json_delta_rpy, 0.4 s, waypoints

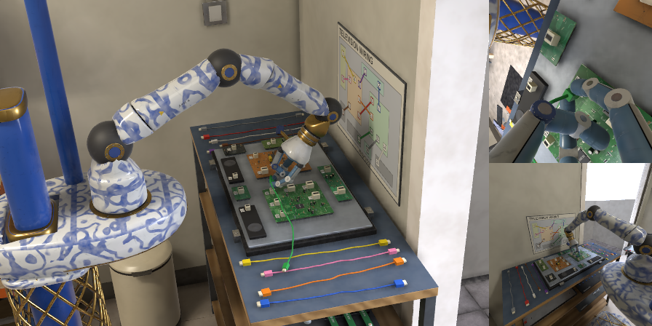R 481 69 75, -65 2 -76, 76 -6 -65, 17, tips 0 28 101, 11 3 147, -11 2 148. Base. Camera 124 -1533 1053, 15 86 -49, 98 -21 -6

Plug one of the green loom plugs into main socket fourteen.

{"arm": {"position": {"x": -0.2, "y": 0.0, "z": -5.1}, "grip": 0.02, "thumb": {"thumb_x": 0.0, "thumb_y": -0.1, "thumb_z": 0.1}, "index": {"index_x": -11.5, "index_y": -1.7, "index_z": -4.9}, "middle": {"middle_x": 12.0, "middle_y": -0.7, "middle_z": -4.9}}}
